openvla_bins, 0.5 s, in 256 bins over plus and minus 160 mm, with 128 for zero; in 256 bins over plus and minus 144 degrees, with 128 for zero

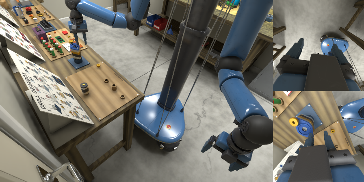R -338 -301 924, -8 66 75, 95 -17 25, 36. L 303 247 560, -7 66 75, -79 -50 36, 94. Base. Camera 1484, 7 -66 -75

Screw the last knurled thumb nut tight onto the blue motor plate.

190 189 154 131 100 96 97 128 128 128 128 128 128 255 128 128 128
